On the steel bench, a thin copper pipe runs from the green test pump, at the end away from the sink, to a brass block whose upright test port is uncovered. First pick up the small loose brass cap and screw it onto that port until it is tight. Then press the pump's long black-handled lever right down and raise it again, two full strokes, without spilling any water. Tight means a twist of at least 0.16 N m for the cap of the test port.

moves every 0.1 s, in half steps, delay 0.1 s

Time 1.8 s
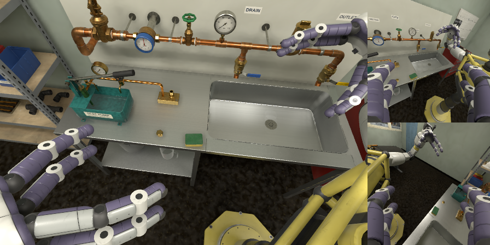C558 R592601351418543464450475583202t529383735i529616735m471616735r471384735e723661410 L465594280566541563575476438202t529617735i529383734m471383734r471617734e411662169

hold
Re513490495
Re536480486
Re551474480
Re552472478
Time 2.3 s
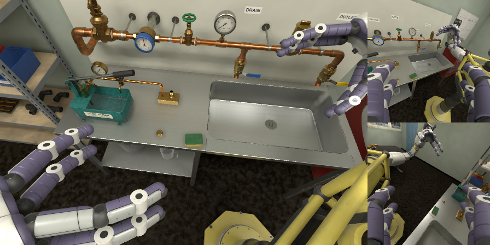C558 R592601351418544463450475583202t529383735i529616735m471616735r471384735e726660408 L465594280566541563575476438202t529617735i529383734m471383734r471617734e411662169

Re554468476
Re552470476
Re547472475 Le500502500
Re545472474
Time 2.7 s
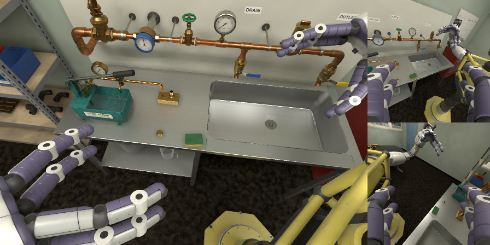C558 R592601350418544463450475583202t529383735i529616735m471616735r471384735e735653404 L465594280566541563575476438202t529617735i529383734m471383734r471617734e411662169

Re541476477
Re536478478
Re532476479
Re530478480
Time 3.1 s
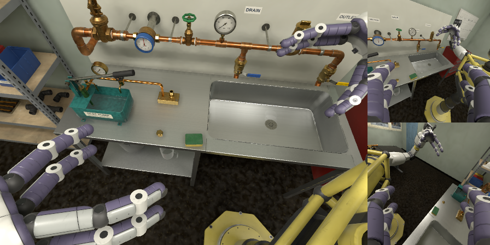C558 R592601351418544463450475583202t529383735i529616735m471616735r471384735e742648400 L465594280566541563575476438202t529617735i529383734m471383734r471617734e411662169

Re526478481
Re524478481
Re519482485
Re521484484
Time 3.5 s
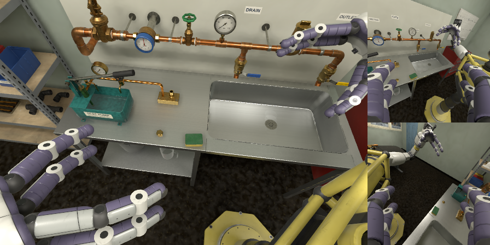C558 R592601351418544463450475583202t529383735i529616735m471616735r471384735e748644396 L465594280566541563575476438202t529617735i529383734m471383734r471617734e411663169

Re519484485
Re515488488
Re515488488
Re515488488
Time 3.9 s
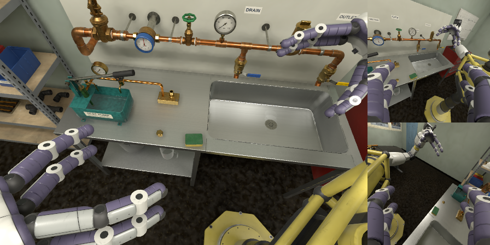C558 R592601351418543463450475583202t529383735i529616735m471616735r471384735e751641394 L465594280566541563575476438202t529617735i529383734m471383734r471617734e411662169

Re513486488
Re512486489
Re512486489
hold
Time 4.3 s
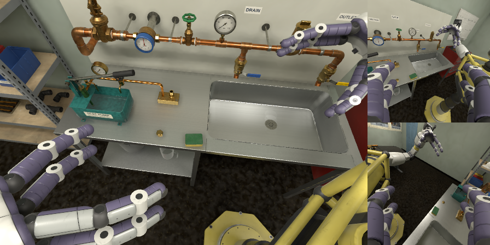C558 R592601351418543463450475583202t529383735i529616735m471616735r471384735e754638391 L465594280566541563575476438202t529617735i529383734m471383734r471617734e411662169

Re512488489
hold
Re512488489
hold
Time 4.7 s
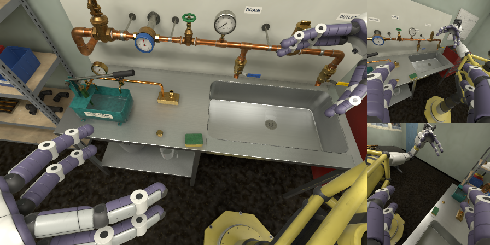C558 R592601351418543463450475583202t529383735i529616735m471616735r471384735e756636389 L465594280566541563575476438202t529617735i529383734m471383734r471617734e411662169

hold
hold
hold
R481482492501500496500t500505500i500496500m500496500r500504500
R460464488502500491500t500512500i500488500m500488500r500512500
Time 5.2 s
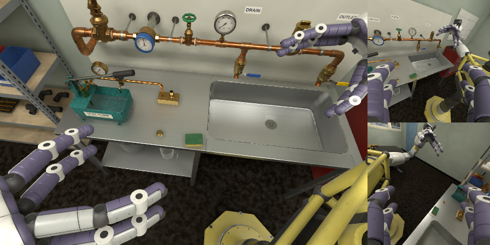C558 R592601351418543464450475583202t529383735i529616735m471616735r471384735e756635389 L465594280566541563575476438202t529617735i529383734m471383734r471617734e411662169

R426458486504502484500t500511500
R402468490505502480500t500509500i500489500m500489500r500511500e382402547
R390488498505504478500t500506500i500489500m500489500r500511500e374400539
R386510507507504478500t500505500i500489500m500489500r500511500e380412530
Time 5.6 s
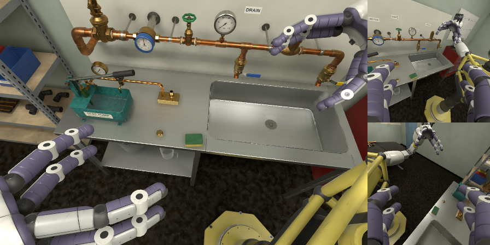C558 R580595349422552465448479583181t529396735i529603735m471603735r471397735e738620398 L465594280566541563575476438202t529617735i529383734m471383734r471617734e411662169

R388530515507506480500t500506500i500489500m500489500r500511500
R391542518505508480500t500507500i500489500m500489500r500511500
R398552521504508482500t500508500i500489500m500489500r500511500
R398560523504508484500t500508500i500489500m500489500r500511500e407462508
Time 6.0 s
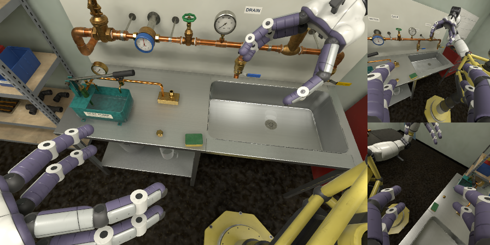C558 R560598351431564467446484583162t529404735i529591735m471591735r471409735e713605403 L465594280566541563575476438202t529617735i529383734m471383734r471617734e411662169

R405564525505508486500t500508500i500489500m500489500r500511500
R407568524505510486500t500509500i500489500m500489500r500511500
R410572526503510487500t500509500i500489500m500489500r500511500
R410576528503510487500t500509500i500489500m500489500r500511500e420488502
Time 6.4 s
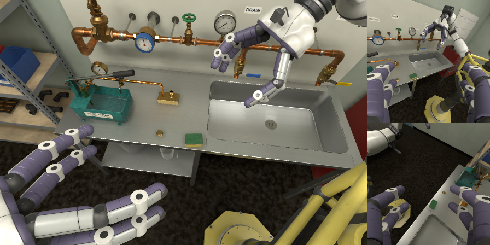C558 R538612356440575471448491585134t529416735i529575735m471575735r471425735e694599405 L465594280566541563575476438202t529617735i529383734m471383734r471617734e411662169

R414578529503508489500t500510500i500488500m500488500r500512500e423490499
R418580526505508486500t500510500i500488500m500488500r500512500
R422582525507510486500t500509500i500488500m500488500r500512500
R422584525506510484500t500511500i500488500m500488500r500512500
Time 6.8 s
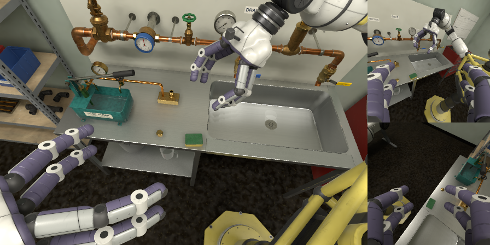C558 R521628362447581474451496587107t529428735i529561735m471561735r471439735e675597406 L465594280566541563575476438202t529617735i529383734m471383734r471617734e411662169

R424586526506510484500t500511500i500488500m500488500r500512500e410494488
R425590528508510481500t500512500i500494500m500494500r500506500e404494482
R426588526509510481500t500512500i500495500m500495500r500505500e403496478
R429592523511508479500t500512500e396500474
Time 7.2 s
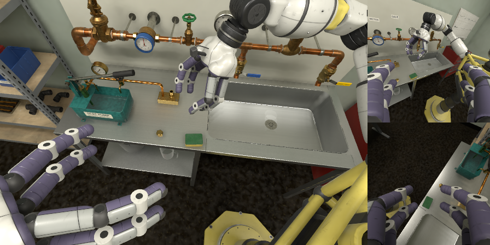C558 R506646368458588479456500590080t529442735i529548735m471548735r471452735e655596404 L465594280566541563575476438202t529617735i529383734m471383734r471617734e411662169

R432594524511508479500t500504499i500491498m500491498r500509498e395502470
R434598524513510478500t500504500i500499500m500499500r500501500e391508464
R436600523513510478500t500503500i500501500m500501500r500499500e392516460
R439600520513508478500e394522458
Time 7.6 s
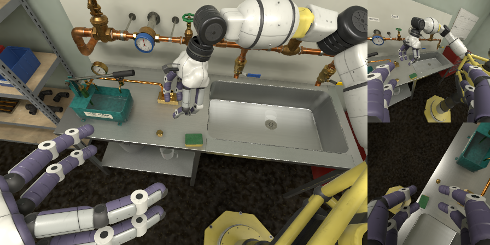C558 R493665373473595486460502592064t529452735i529542734m471542734r471458734e632598398 L465594280566541563575476438202t529617735i529383734m471383734r471617734e411662169

R443604521513508480500e398528457
R447604520512508482500e406534458
R453610517512508484500e413542459
R457610516511506487500e422546463
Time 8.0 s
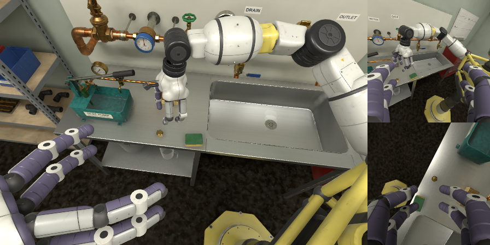C558 R482686377488599492465503594064t529455735i529545735m471545735r471455735e610605389 L465594280566542563575476438202t529617735i529383734m471383734r471617734e411662169

R466612513512506489500e434550470
R474608511510504491500e448550476
R485592506509502494500e465542484
R491568506e477526492
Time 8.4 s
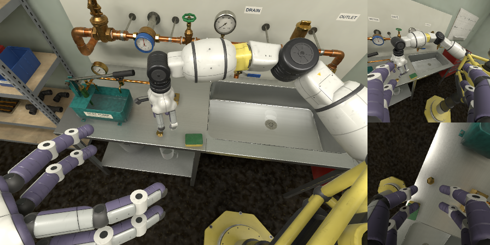C558 R475708380498600497469502595064t529455735i529545735m471545735r471455735e594616382 L465594280566541563575476438202t529617735i529383734m471383734r471617734e411662169

R497536503504500501500e494512500
R501516502502500501500
hold
hold
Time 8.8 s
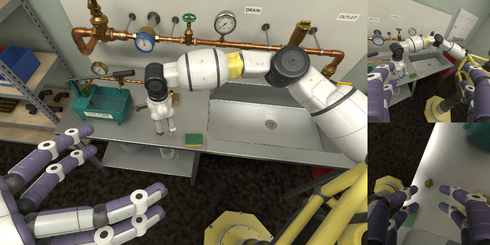C558 R474717381500600500469500595064t529455735i529545735m471545735r471455735e591620381 L465594280566541563575476438202t529617735i529383734m471383734r471617734e411662169

hold
hold
R500516500t500506500i500495500m500495500r500505500
R499534502
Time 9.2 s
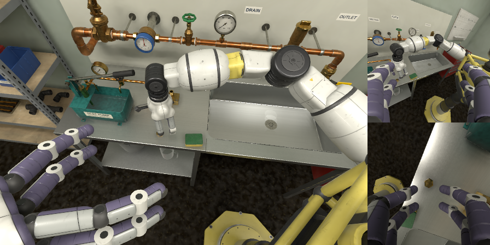C558 R474718381500600500469500595064t529455735i529545735m471545735r471455735e591620381 L465594280566541563575476438202t529617735i529383734m471383734r471617734e411662169

R499550504t500506500i500495500m500495500r500505500
R499552504t500505500i500495500m500495500r500505500
R500552500i500495500m500495500r500505500e495522503
R500552500t500506498i500492498m500492498r500508498e497520503
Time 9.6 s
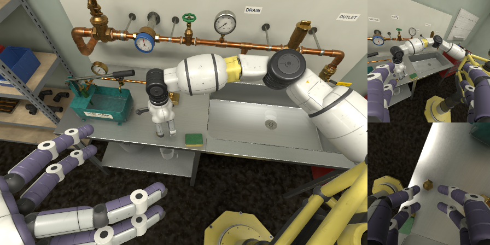C558 R474725381500600500469500595052t529462735i529540734m471540734r471460734e590625382 L465594280566541563575476438202t529617735i529383734m471383734r471617734e411662169

R500540500t500501500i500499500m500499500r500501500e497516503
R502532499t500499500i500500501m500500501r500500501e497514503
R500516500i500502501m500502501r500498501
hold
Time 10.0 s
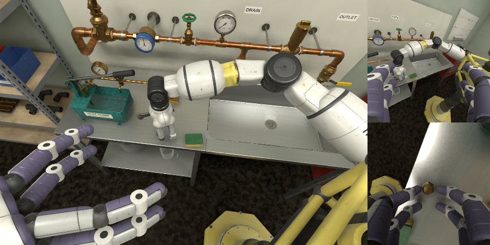C558 R474735381501600500469500595043t529466734i529535734m471535734r471465734e589629382 L465594280566541563575476438202t529617735i529383734m471383734r471617734e411662169

hold
Rt500505500i500494500m500494500r500506500
Rt500511500i500488500m500488500r500512500
Rt500511500i500488500m500488500r500512500
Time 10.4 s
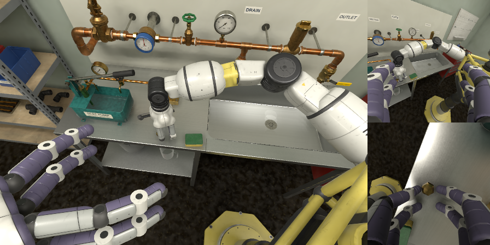C558 R474735381500600500469500595039t529468734i529532735m471532735r471467735e590629382 L465594280566541563575476438202t529617735i529383734m471383734r471617734e411662169

Rt500501499i500497499m500497499r500503499
Rt500507496i500487494m500490495r500510495
Rt500516493i500475489m500479490r500521490
R500500500t500521491i500471487m500475488r500525488
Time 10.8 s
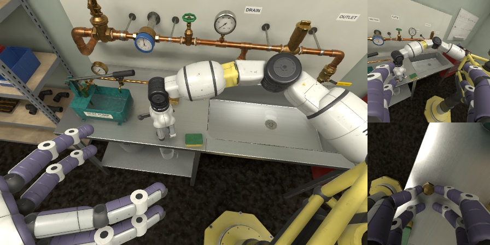C558 R474736381500600500469500595029t529472734i529527734m471520731r471480731e590629383 L465594280566541563575476438202t529617735i529383734m471383734r471617734e411662169

Rt500524491i500469487m500480491r500520491
Rm500486494r500514494
Rm500486495r500514495
hold
R501494502
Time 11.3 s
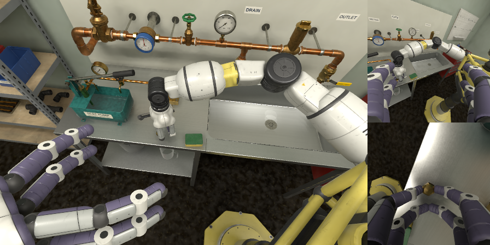C558 R474736381500600500469500595028t529473734i529526733m471510728r471490728e590629383 L465594280566541563575476438202t529617735i529383734m471383734r471617734e411662169

R501472504
R502442508500502500500
R509416520500514500500
R515406535500528500500e517450502
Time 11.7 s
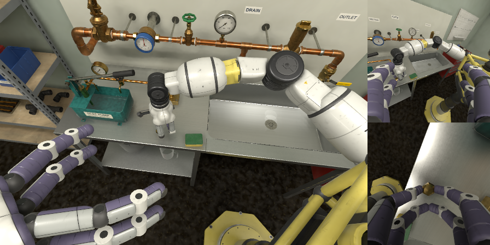C558 R474730382500600500469500595028t529473734i529526733m471510728r471490728e591627383 L465594280566541563575476438202t529617735i529383734m471383734r471617734e411662169

R522406554500542500500e526446506
R530416567499548498500e527456507
R535430580499554498500e530466513
R537446587498558499500e531476515
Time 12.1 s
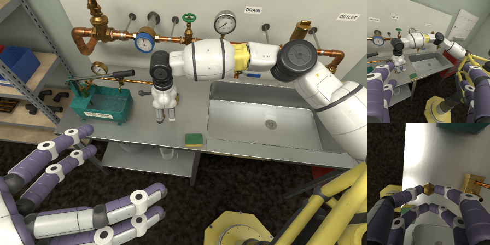C558 R479710394500600501500499600028t529473734i529526733m471510728r471490728e596617384 L465594280566541563575476438202t529617735i529383734m471383734r471617734e411662169

R542462597500560500500e532482519
R543474600500558500500e530490519
R545488600500552500500e526500522
R542500597501548498500e521506517
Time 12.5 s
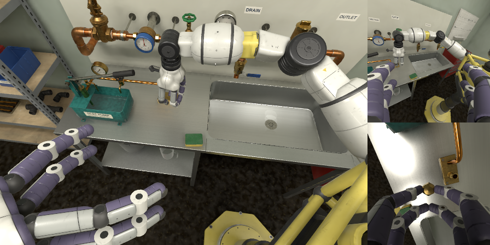C558 R487703410500600500536500593028t529473734i529526733m471510728r471490728e603613388 L465594280566541563575476438202t529617735i529383734m471383734r471617734e411663169

R535510580502536499500e517508518
R523512556502524499500
R515508533504512499500
R506502515
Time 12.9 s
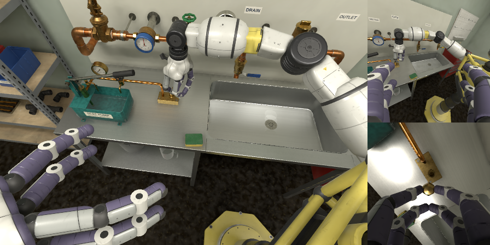C558 R495704428500600499562501579028t529473734i529526733m471510728r471490728e607615392 L465594280566541563575476438202t529617735i529383734m471383734r471617734e411662169

R501500502504500499500
hold
hold
hold
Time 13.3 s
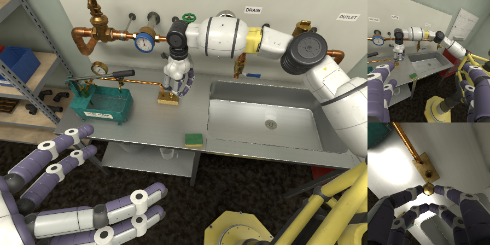C558 R495704429500600500562500578028t529473734i529526733m471510728r471490728e607615392 L465594280566541563575476438202t529617735i529383734m471383734r471617734e411662169

R487506512
R473514524
R466530529
R467540525
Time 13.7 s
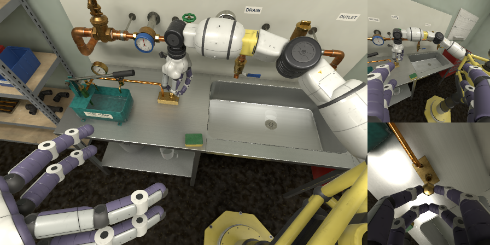C558 R492706432500600500562500578028t529473734i529526733m471510728r471490728e603618390 L465594280565541563575476438202t529617735i529383734m471383734r471617734e411662169

R480538518
R491532506
R499518502
hold
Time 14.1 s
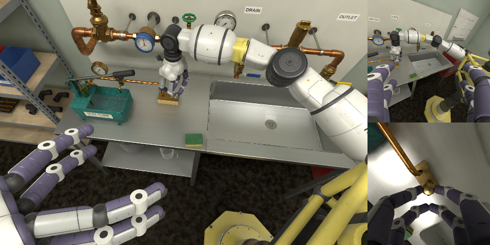C558 R488713435501600499562500578028t529473734i529526733m471510728r471490728e595626387 L465594280566541563575476438202t529617735i529383734m471383734r471617734e411662169

hold
hold
R498502501
R498504499
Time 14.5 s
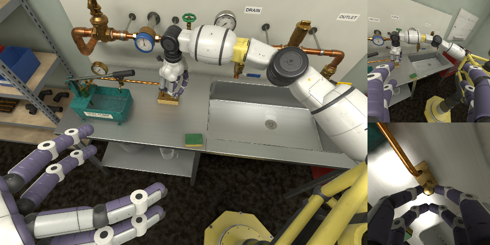C558 R488713435500600500562499578028t529473734i529526733m471510728r471490728e596626387 L465594280566541563575476438202t529617735i529383734m471383734r471617734e411662169

R498508499
R499510498
R500512500
R500512500
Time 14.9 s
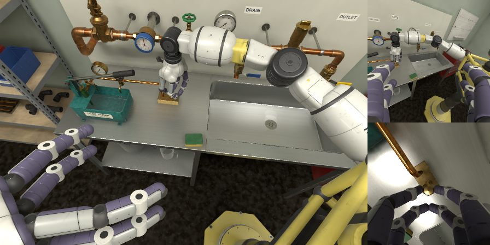C558 R488715435500600500562499578028t529473734i529526733m471510728r471490728e596627387 L465594280566541563575476438202t529617735i529383734m471383734r471617734e411662169

R500510500e500500500
R500510500e500498500
R500508500
R500508500
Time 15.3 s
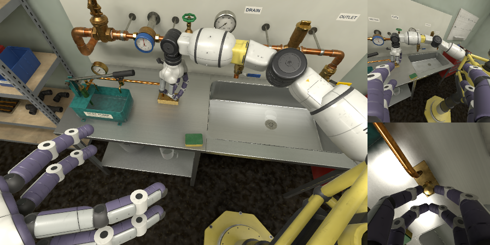C558 R488718435500600500562499578028t529474733i529527733m471510728r471490728e596627387 L465594280566541563575476438202t529617735i529383734m471383734r471617734e411662169

R500510500
hold
R500500500
hold
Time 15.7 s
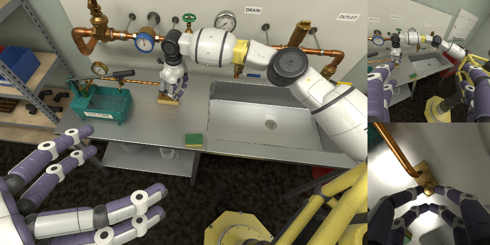C558 R488718435500600501562500578028t529474733i529527733m471510728r471490728e596627388 L465594280566541563575476438202t529617735i529383734m471383734r471617734e411662169

hold
hold
hold
hold
R497500497500514500500
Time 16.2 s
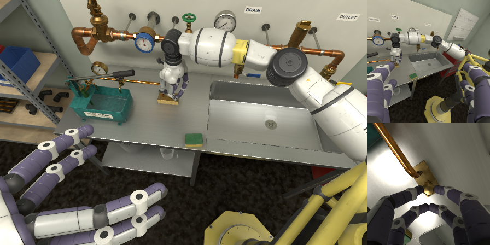C558 R488718435500600500562500578028t529474733i529527733m471510728r471490728e596627388 L465594280566541563575476438202t529617735i529383734m471383734r471617734e411662169

R494500493500532500500
R489500490500552500500
R487500489500562500500
R485500491500562500500e477500483
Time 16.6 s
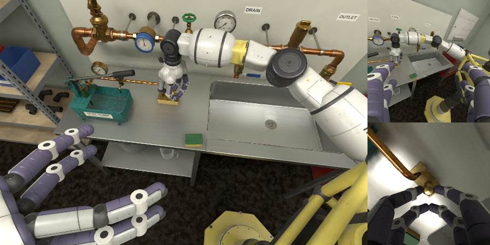C558 R487718434500600500576500564028t529474733i529527733m471510728r471490728e595628387 L465594280566541563575476438202t529617735i529383734m471383734r471617734e411662169

R488502493500548500500t501517494i500476491m500489495r500511495e479498485
R493502496500526500500t500506498i500491497m500496498r500504498
R500502500502500499500t500499500i500501500m500501500r500499500
R507502502504468499500t500497500i500502500m500503500r500497500
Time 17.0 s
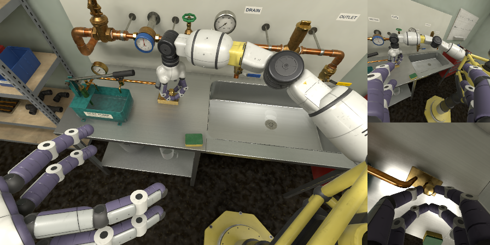C558 R485718433500600500594500535029t529474734i529528734m471510728r471490728e592628385 L465594280566541563575476438202t529617735i529383734m471383734r471617734e411662169

R514504507506440500500t500495500i500504500m500505500r500495500
R518504514506416500500t500491500i500507500m500516503r500484503e538504535
R519502518506400498500t501495501i500507500m500518505r500482505
R516502521505396497500i500503501m500515505r500485505e533528533
